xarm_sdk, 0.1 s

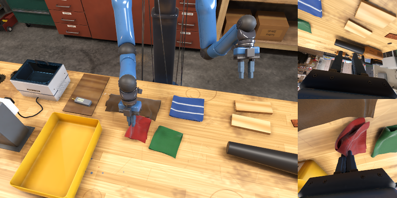R 665 -69 942, 26 4 -96, 10 99 6, 6. L 461 423 1115, 70 12 -71, -17 98 0, 30. Camera 1181 131 1799, -61 -13 -78, -16 99 -4
right.set_servo_cartesian([664.6, -69.2, 941.6, 176.2, 14.9, 173.3])
right.set_gripper_position(58)
left.set_servo_cartesian([461.1, 423.2, 1114.5, -179.7, 45.1, -169.8])
left.set_gripper_position(273)

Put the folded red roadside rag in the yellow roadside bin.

right.set_servo_cartesian([667.6, -67.2, 960.4, 177.5, 15.8, 173.6])
right.set_gripper_position(57)
left.set_servo_cartesian([461.2, 423.0, 1114.4, -179.7, 45.1, -169.8])
